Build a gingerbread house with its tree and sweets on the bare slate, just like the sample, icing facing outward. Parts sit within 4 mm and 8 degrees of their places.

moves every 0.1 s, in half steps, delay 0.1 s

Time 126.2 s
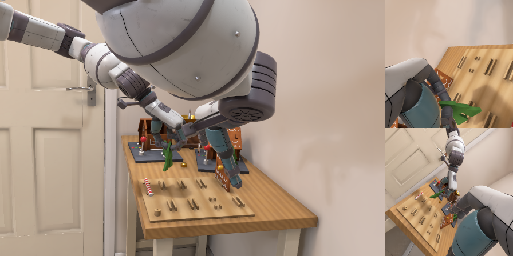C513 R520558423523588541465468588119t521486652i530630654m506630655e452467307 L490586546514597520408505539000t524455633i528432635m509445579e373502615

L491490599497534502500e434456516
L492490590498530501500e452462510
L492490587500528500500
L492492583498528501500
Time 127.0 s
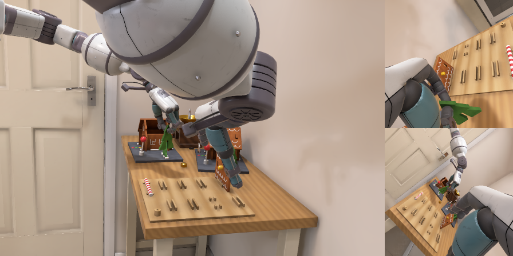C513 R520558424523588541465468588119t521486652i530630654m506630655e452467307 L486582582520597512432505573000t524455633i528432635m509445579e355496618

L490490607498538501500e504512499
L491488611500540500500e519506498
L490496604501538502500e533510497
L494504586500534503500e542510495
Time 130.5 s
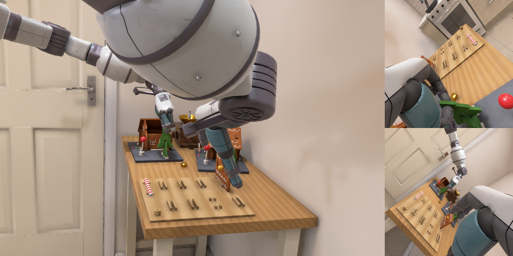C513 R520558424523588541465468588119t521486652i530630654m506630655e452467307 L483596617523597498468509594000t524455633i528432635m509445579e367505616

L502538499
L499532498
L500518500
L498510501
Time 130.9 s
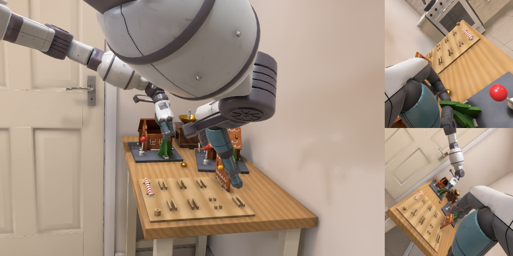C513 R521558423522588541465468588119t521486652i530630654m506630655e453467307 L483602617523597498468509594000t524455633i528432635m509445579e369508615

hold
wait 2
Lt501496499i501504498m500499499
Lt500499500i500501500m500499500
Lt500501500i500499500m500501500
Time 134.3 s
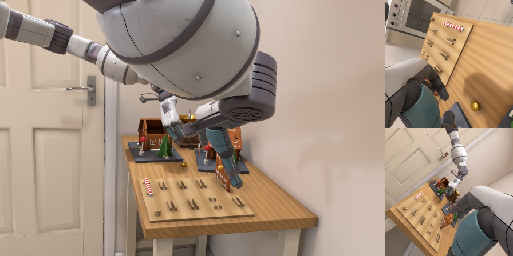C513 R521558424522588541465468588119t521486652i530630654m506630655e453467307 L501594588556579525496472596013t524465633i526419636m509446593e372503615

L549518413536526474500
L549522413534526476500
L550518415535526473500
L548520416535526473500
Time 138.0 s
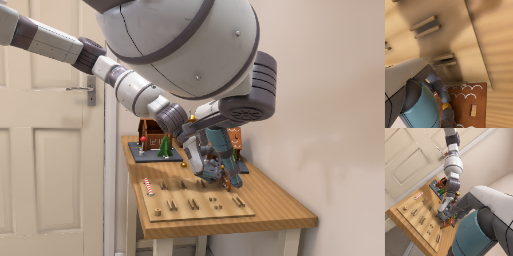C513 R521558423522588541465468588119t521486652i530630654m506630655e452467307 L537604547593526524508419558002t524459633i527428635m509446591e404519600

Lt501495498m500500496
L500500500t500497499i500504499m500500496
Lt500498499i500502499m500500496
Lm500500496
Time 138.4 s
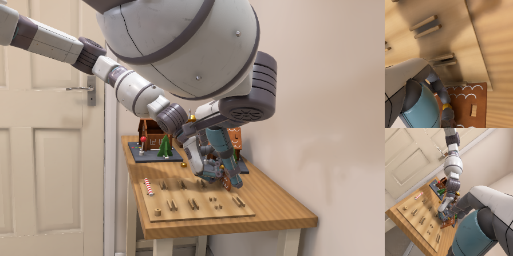C513 R521558423522588541465468588119t521486652i530630654m506630655e452467307 L537604547593526524508419558002t524459633i527429635m509446586e404519600

Lm500499497
Lt500498500m500499499
hold
hold
L502496499
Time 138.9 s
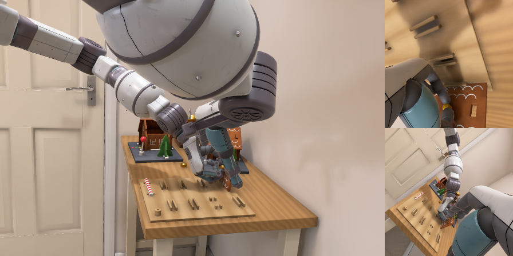C513 R521558423522588541465468588119t521486652i530630654m506630655e452467307 L537604547593526524508419558002t524459633i527429635m509445583e404519600

L503490500
L503480500
L501470502500498500500
L500456503497494502500
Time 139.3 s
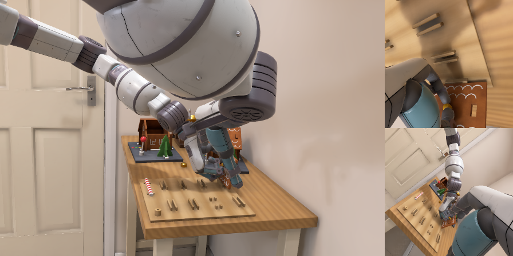C513 R521558423522588541465468588119t521486652i530630654m506630655e452467307 L538600547593526524508419558002t524459633i527429635m509445583e404517601

L496444508494490502500t500498499i500503499
L486440521492482503500i501504499m500500499
L473446537492474506500t500497498i501504498m500500498
L459452555488468507500t500496498i501504498m500499497
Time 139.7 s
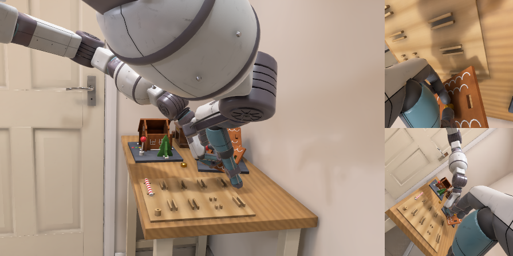C513 R521558423522588541465468588119t521486652i530630654m506630655e452467307 L533587554587532537501423563002t524459633i527429635m509445582e400512604

L448462569486464508500i501505498m500499497
L438472582485460510500t501495498e441478529
L435476589485458510500t501494498i501506498e438476528
L433478593485456510500i501506497m500500499e439478525
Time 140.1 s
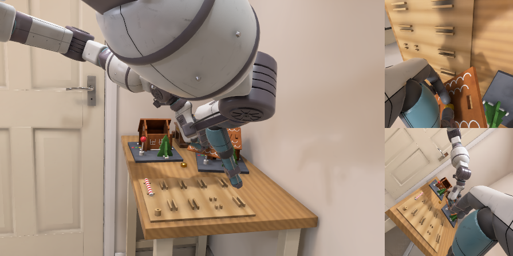C513 R521558424523588541465468588119t521486652i530630654m506630655e452467307 L521582570573541554488429570002t524459633i528429636m509444579e388507611

L432482592485456510500
L433478593485458510500
L435478595483458511500
L435478595485456510500
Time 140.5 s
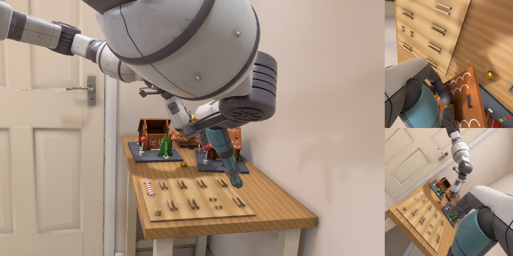C513 R521558423522588541465468588119t521486652i530630654m506630655e452467307 L503577593547555569468437571002t525459633i528429636m509444579e374503615

L435478595485456510500e444476513
L434480598485456510500e447476511
L434478598485456510500e451482508
L435482595483458511500e452484507
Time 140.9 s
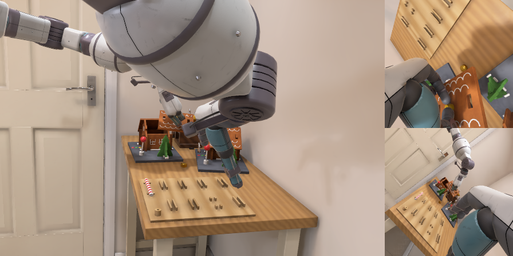C513 R521558423522588541465468588119t521486652i530630654m506630655e452467307 L487574614519566573450443565002t525459633i528429636m509444579e362499618

L437482595485458510500e458484505
L444494585485460510500
L453514570487464510500
L467534552489468509500
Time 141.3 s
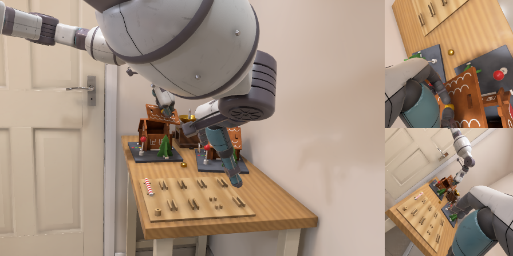C513 R520558423523588541465468588119t521486652i530630654m506630655e453467307 L475574630497573568438446556002t525459633i528429636m509444579e355497618

L480546536491472507500
L492554519494480505500
L498554507495486504500
L500540500497490502500
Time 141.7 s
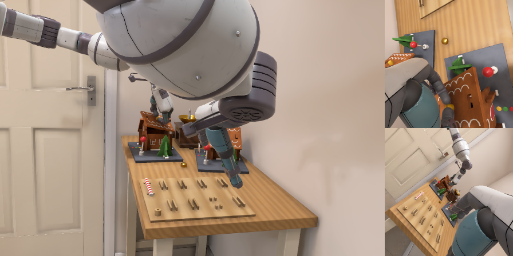C513 R521558424522588541465468588119t521486652i530630654m506630655e453467307 L472585635483577562431446549002t525459633i528429636m509444579e357500618

L502526499
L500510500
hold
L499500498
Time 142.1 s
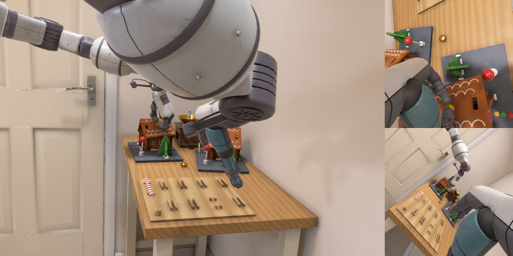C513 R521558423522588541465468588119t521486652i530630654m506630655e453467307 L472588635482577561431446547002t525459633i528429636m509444579e359501618

hold
hold
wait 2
L500500500500502500500
L500500500504506502500
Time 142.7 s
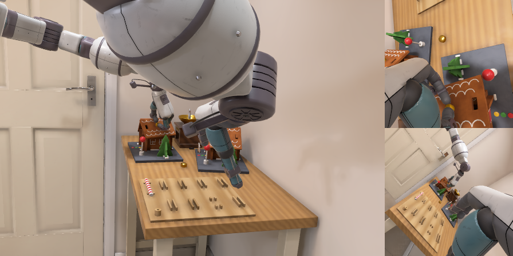C513 R521558423522588541465468588119t521486652i530630654m506630655e453467307 L472588635482577561431446548002t525459633i528429636m509444579e359501618

L500500500505510503500
L502500499505510503500
L500500500505510503500
L500500500505512503500
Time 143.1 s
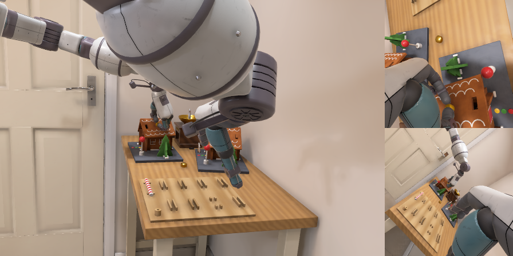C513 R521558423522588541465468588119t521486652i530630654m506630655e453467307 L472588635485574565436442551002t525459633i528429636m509444579e359501618

L500500500505512503500e503492500
L500500500505510503500
L500500500505510503500
L499502498505510503500
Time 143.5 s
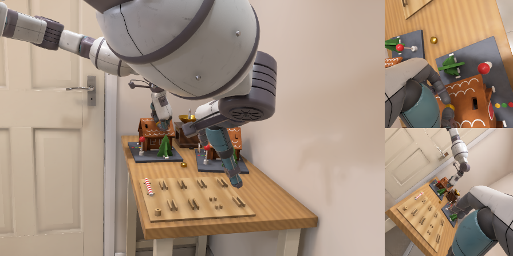C513 R521558423522588541465468588119t521486652i530630654m506630655e453467307 L472588635489571569442439553001t525459633i528429636m509444579e360500618

L500500500505510503500
L500500500504508502500
hold
L500500500500502500500
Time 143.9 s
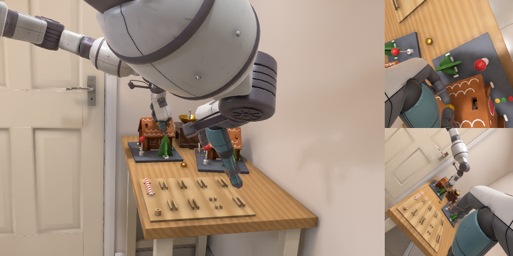C513 R521558423522588541465468588119t521486652i530630654m506630655e453467307 L472589635491569572446436555001t525459633i528429636m509444579e360500618

hold
hold
hold
L500500500502500499500
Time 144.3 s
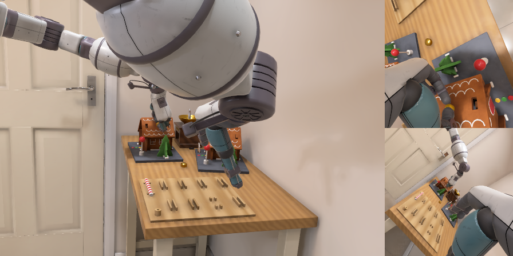C513 R521558423522588541465468588119t521486652i530630654m506630655e453467307 L472589635492569572446436555001t525459633i528429636m509444579e360500618

L500500500503502500500
L497500500504504499500
L497502502503504498500
L497504505503504498500
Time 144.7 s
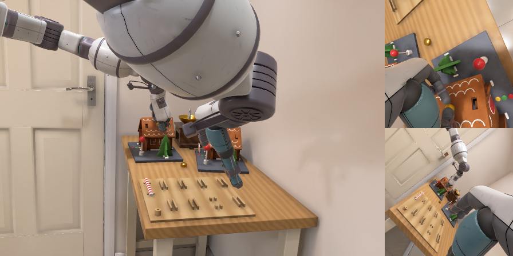C513 R521558423522588541465468588119t521486652i530630654m506630655e453467307 L472589635494567574447436555001t525459633i528429636m509444579e359500618

L498506507
L498506507500500500500
L499506508500496503500
L501506507500496503500
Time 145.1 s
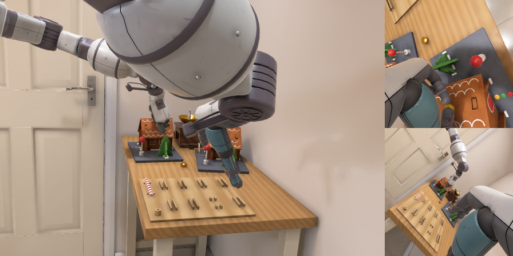C513 R520558424522588541465468588119t521486652i530630654m506630655e453467307 L471590637494567574447435554001t525459633i528429636m509444579e359501618

L502506506500496503500
L501504504500496503500
L500502503500498503500
hold
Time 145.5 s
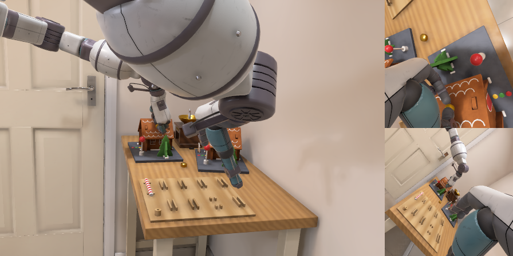C513 R521558423522588541465468588119t521486652i530630654m506630655e453467307 L471591638491567574447434553002t525459633i528429636m509444579e360501617

hold
Lt500496498i500505497
Lt500499499i500502499
Lt500501500i500499500
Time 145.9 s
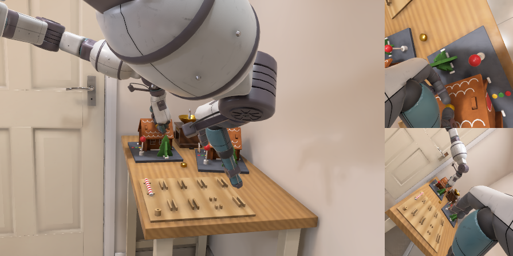C513 R521558423522588541465468588119t521486652i530630654m506630655e453467307 L471591638491567574447434553002t524459633i527429636m509444579e360501617

L500500500
Lt500501500i500498500
Lt500502500
Lt500504500i500496500
Lt500506500i499491500m500501504
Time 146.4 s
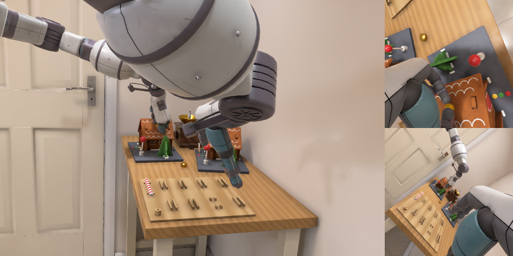C513 R521558423522588541465468588119t521486652i530630654m506630655e453467307 L471591638491567574447434553004t524460633i527427636m509444579e360501617

Lt500506500i499491499m500500507
Lt500503500m500500507
Lm500500508
Lt500499500m500501506
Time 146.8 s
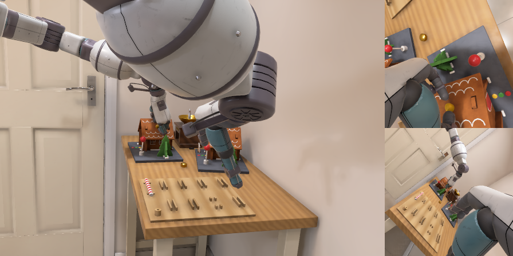C513 R521558423522588541465468588119t521486652i530630654m506630655e453467307 L471591638491567574447434553014t524466633i526418635m509445587e360501617

Lm500501506
L500496497
L502488493t500499500i500501500
L503480485498496497500t500496500i500504500
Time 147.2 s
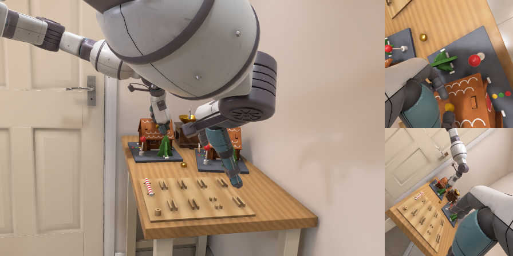C513 R521558424522588541465468588119t521486652i530630654m506630655e453467307 L472590638491567574447434553013t524465633i526418635m509446593e360501617

L503476475493492495500t500499500i500501500m500500499
L504480456491486492500m499500500
L503488439489480489500t500498500i500502500
L502500419485474484500t500500499i500502500
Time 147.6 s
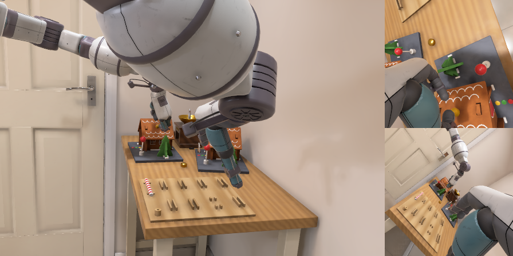C513 R520558423522588541465468588119t521486652i530630654m506630655e453467307 L472586630488571569440439552011t524464633i526420635m508446592e359500618

L503512404481470482500t500501500i500501500e493502501
L503524394478468479500t500501500e497504500
L502528389478466479500t500498500i500502500m501500499e497510500
L501530388478466479500t500499500i500501500m501500500e502514499
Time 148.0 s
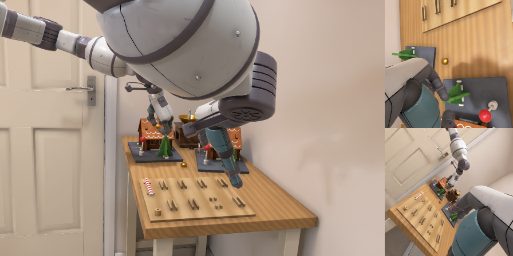C513 R521558423522588541465468588119t521486652i530630654m506630655e453467307 L473591605484583554419458541009t524463633i526421635m508446592e358502618

L502532386478466479500
L502530386477466477500t500497499i500502499m500500499
L501532388477466477500t500501500i500500501m500500501
L501532388478468479500t500499500i500502500m499500500
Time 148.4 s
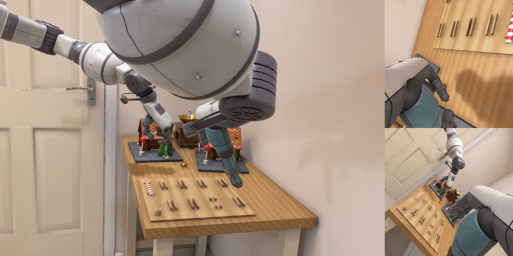C513 R521558423522588541465468588119t521486652i530630654m506630655e452467307 L473597583487592538406476526007t524461632i526423635m509446592e359507617

L499532386478468479500t500500501i500499501m500500501
L501530388478466479500e523538490
L499532389478466479500i500499500e527544486
L500532390478466479500e526556485
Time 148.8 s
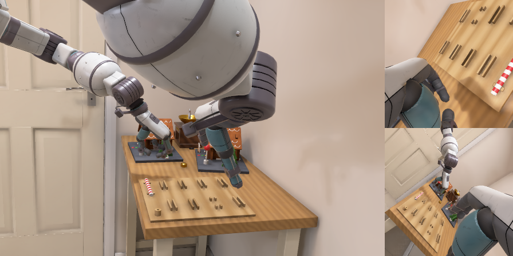C513 R521558423523588541465468588119t521486652i530630654m506630655e452467307 L474605555495598518400495501007t524461633i526422636m509446593e365516614

L498532394480468480500e530564479
L499526409482474481500e528560478
L499520427486480486500
L496516450490486490500
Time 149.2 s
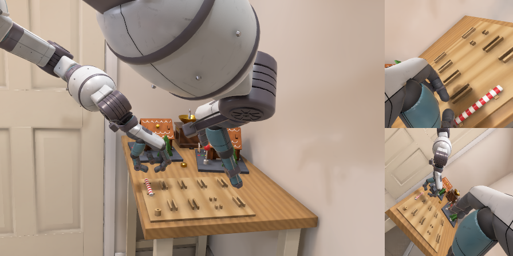C513 R521558423523588541465468588119t521486652i530630654m506630655e453467307 L474610536505600506402506482007t524461633i526422635m509446593e370529610

L499508470493490495500
L500504484
L502502496499498498500
hold
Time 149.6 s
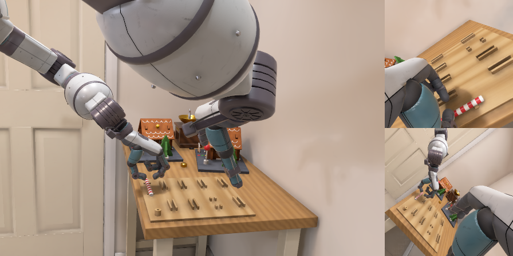C513 R521558423522588541465468588119t521486652i530630654m506630655e452467307 L475612530509600503403509475007t524461633i526422635m509446593e372532608

hold
L498504501
L498508501500502500500
L497516500
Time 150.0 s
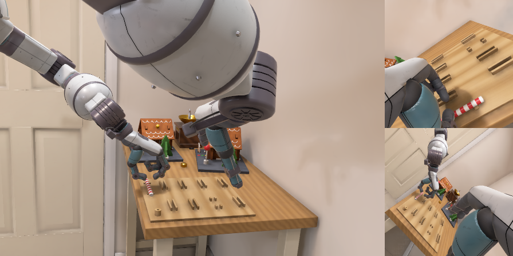C513 R520558423522588541465468588119t521486652i530630654m506630655e452467307 L474613530509600502403509476007t524461633i526422635m509446593e371532608

L499522498
L500524500
L500524500
L498520501500502500500
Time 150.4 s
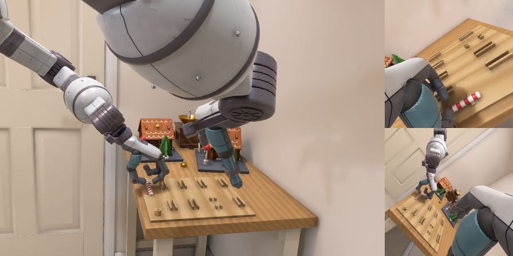C513 R521558423522588541465468588119t521486652i530630654m506630655e452467307 L474617530509600503403509476007t524461633i526422635m509446593e371535607

L500514500
L500508500
L499508498
hold
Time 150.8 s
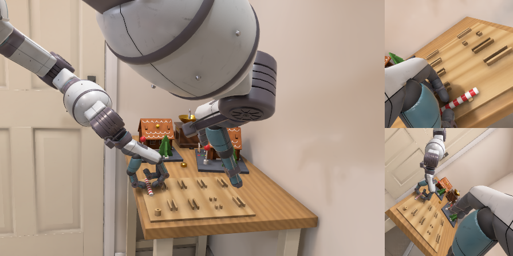C513 R520558423523588541465468588119t521486652i530630654m506630655e452467307 L474619530509600502403510477007t524461633i526422635m509446593e371535607

hold
L500506500
Lt500498500i500501500
Lt500495500i501504500
hold
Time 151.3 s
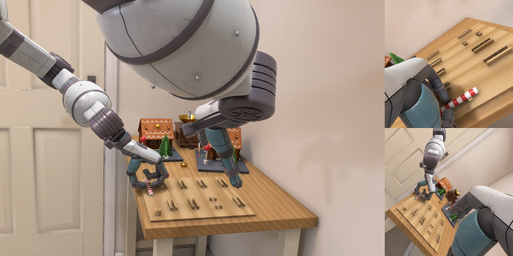C513 R520558423522588541465468588119t521486652i530630654m506630655e452467307 L474619530510599502403510477003t524458633i527425635m509446593e371536607

Lt500496500i501504501
Lt500497500i500504501
Li500504500
Lt500502500i500501499
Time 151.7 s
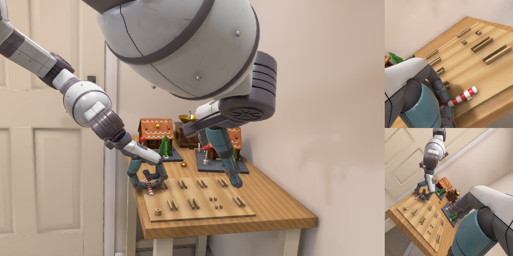C513 R520558423523588541465468588119t521486652i530630654m506630655e452467307 L474620530509600502403509477000t524456633i527428636m509446593e371536607

Lt500500498i500502498m500500498
Lt500498498i500503498m500501496
hold
Lt500497499m500500496
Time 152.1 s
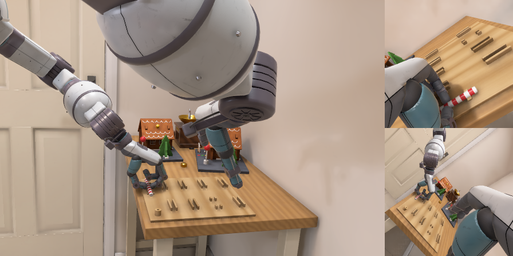C513 R521558423522588541465468588119t521486652i530630654m506630655e452467307 L474620530509600502403509477000t524456632i527429635m509447589e371536607

Lm500500496
Li500503499m500500496
Lm500500496
Lt501497499m500500496
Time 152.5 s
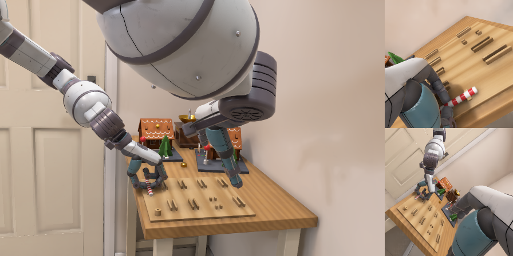C513 R521558423522588541465468588119t521486652i530630654m506630655e452467307 L474620530509600502403509477000t524456632i527429635m509446584e371536607

Lm500500496
Lm500500497
Lm500499497
L500496500e506492501
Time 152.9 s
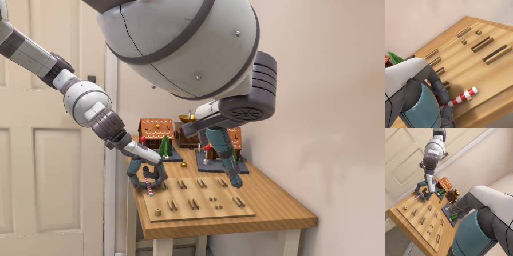C513 R520558423522588541465468588119t521486652i530630654m506630655e452467307 L474620530509600502403509477000t524456632i527429635m509446580e371536607

L500492500
L501480502500498500500m500499499
L499472506500494500500
L498460520500490500500
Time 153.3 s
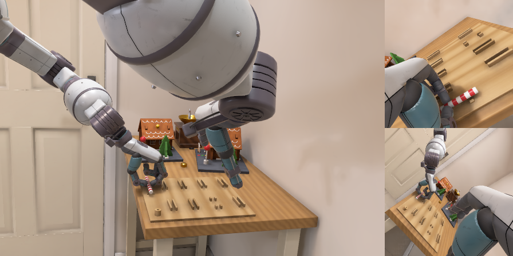C513 R521558423522588541465468588119t521486652i530630654m506630655e452467307 L474615531509600503404509474000t524456632i527429635m509445579e371533608

L497458538501484502500
L497456561501474502500
L495458578501466502500e478466517
L497460596500462500500e474462518
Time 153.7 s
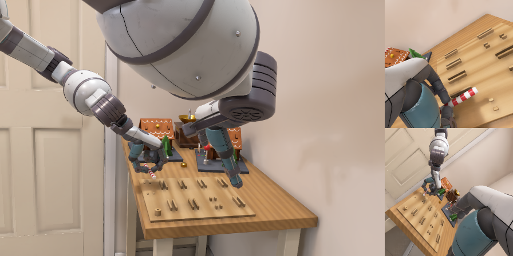C513 R520558423522588541465468588119t521486652i530630654m506630655e452467307 L473607543508600504410509458000t524456632i527429635m509445578e367528611

L496466608500458500500e470466516
L494470615501456502500e470468514
L495468616503456500500e473468511
L495468616503458500500
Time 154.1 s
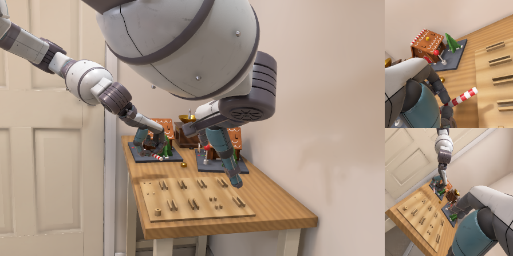C513 R520558423523588541465468588119t521486652i530630654m506630655e452467307 L472598570506600507430509429000t524456632i527429635m509445578e360520614

L495470616501458502500
L494470615501456502500
L494470615501456502500
L494470615503456500500e497478505
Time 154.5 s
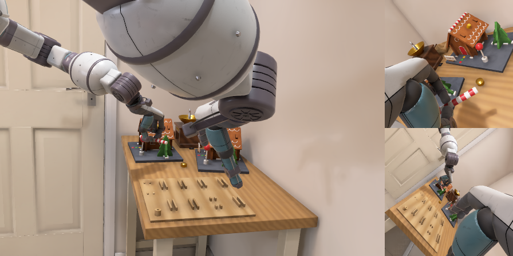C513 R521558423522588541465468588119t521486652i530630654m506630655e452467307 L470593592503600508453508412000t524456632i527429635m509445578e355515616

L495468616504456502500
L496468615502458503500
L496468615501458502500
L495468616503456500500
